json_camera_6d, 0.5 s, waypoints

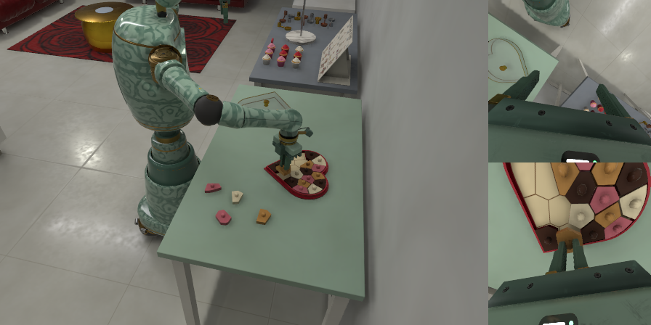R 155 10 1347, -1 74 67, 58 55 -60, 13. L -96 -714 1720, 0 74 67, -16 -66 73, 110. Base. Camera 1842, 1 -74 -67
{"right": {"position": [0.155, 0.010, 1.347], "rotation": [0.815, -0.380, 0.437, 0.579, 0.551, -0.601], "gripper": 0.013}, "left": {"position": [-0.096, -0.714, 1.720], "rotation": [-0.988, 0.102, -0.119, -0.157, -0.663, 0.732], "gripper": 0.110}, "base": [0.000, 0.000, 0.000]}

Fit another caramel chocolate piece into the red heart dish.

{"right": {"position": [0.154, 0.027, 1.361], "rotation": [0.816, -0.378, 0.437, 0.578, 0.551, -0.602], "gripper": 0.000}, "left": {"position": [-0.096, -0.714, 1.720], "rotation": [-0.988, 0.102, -0.120, -0.157, -0.663, 0.732], "gripper": 0.110}, "base": [0.000, 0.000, 0.000]}
